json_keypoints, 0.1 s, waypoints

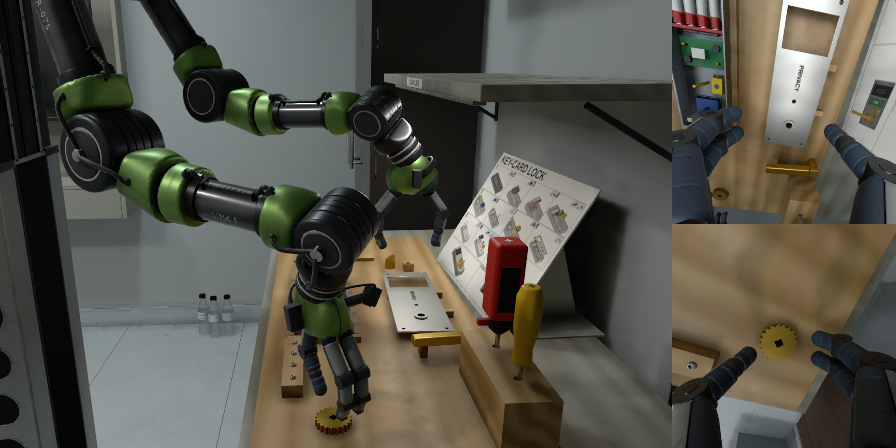R 470 -416 60, 14 -8 -99, 47 -87 14, 56, tips 0 -37 146, 12 36 147, -12 35 146. L 624 -76 160, -3 0 -100, 100 4 -3, 83, tips 0 51 146, 12 -50 147, -12 -49 147. Base. Camera 439 -1056 465, 5 96 -27, 100 -5 0
{"right": {"points": [453.6, -406.5, 178.2, 452.3, -383.6, 54.5, 488.0, -449.4, 65.1], "thumb": [0.0, -37.1, 145.6], "index": [11.5, 36.0, 146.9], "middle": [-11.5, 35.4, 146.5]}, "left": {"points": [626.9, -75.5, 279.5, 675.4, -73.5, 158.2, 572.1, -78.1, 161.0], "thumb": [0.0, 50.9, 145.6], "index": [11.5, -50.1, 146.7], "middle": [-11.5, -49.3, 146.6]}, "base": [0.0, 0.0, 0.000]}

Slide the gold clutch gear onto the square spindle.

{"right": {"points": [469.6, -414.7, 177.8, 459.9, -379.4, 57.3, 480.7, -452.7, 58.3], "thumb": [0.0, -37.3, 145.6], "index": [11.5, 36.4, 147.0], "middle": [-11.5, 34.9, 146.6]}, "left": {"points": [641.3, -70.8, 285.5, 692.0, -72.5, 165.0, 588.0, -68.9, 166.1], "thumb": [0.0, 50.3, 145.4], "index": [11.5, -50.4, 146.5], "middle": [-11.5, -49.7, 146.6]}}
